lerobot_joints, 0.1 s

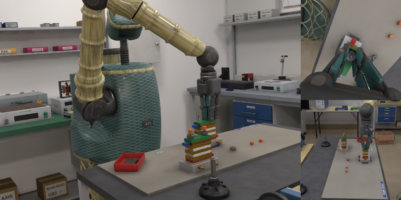R joints 152 11 45 118 -33 -54 145, 546 53 130, 0 1 -100, 100 10 0, 19. Torso joints 407. Camera 1482 -972 410, -78 61 -15, 62 78 -6
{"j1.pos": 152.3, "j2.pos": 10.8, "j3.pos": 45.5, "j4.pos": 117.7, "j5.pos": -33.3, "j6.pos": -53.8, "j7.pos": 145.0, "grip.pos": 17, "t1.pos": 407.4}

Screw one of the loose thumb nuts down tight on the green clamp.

{"j1.pos": 154.1, "j2.pos": 9.1, "j3.pos": 43.4, "j4.pos": 117.5, "j5.pos": -30.1, "j6.pos": -52.4, "j7.pos": 153.1, "grip.pos": 0, "t1.pos": 407.2}
